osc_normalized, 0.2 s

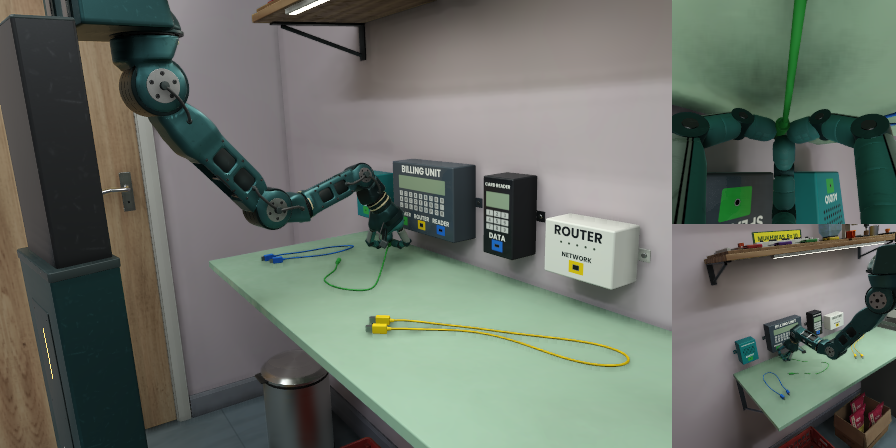R 687 -14 38, 49 39 -78, -23 92 32, 6, tips 0 -16 137, 10 6 136, -5 3 132. Base. Camera -340 -998 420, 63 74 -22, 75 -66 -6

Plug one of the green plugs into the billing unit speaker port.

[0.000, 0.000, 0.000, 0.000, 0.000, 0.000, 1.00, 0.000, 0.000, 0.000, 0.006, -0.012, 0.000, 0.000, 0.000, 0.000, 0.000, 0.000, 0.000]
